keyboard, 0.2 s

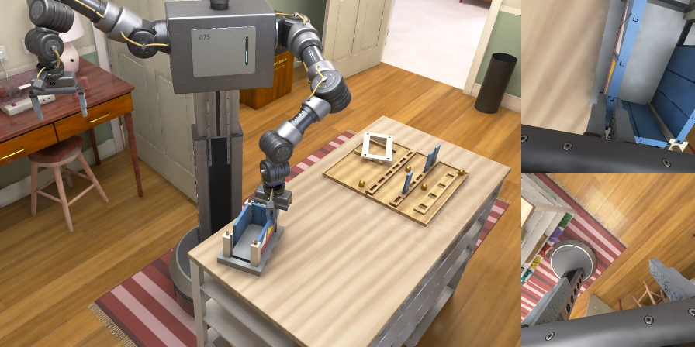R -551 696 1172, 0 100 0, -98 0 -22, 110. L 70 1045 1123, 1 100 0, -93 1 37, 8. Base. Camera 1141, 2 61 79, 100 -3 0

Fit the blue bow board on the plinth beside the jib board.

L> z27
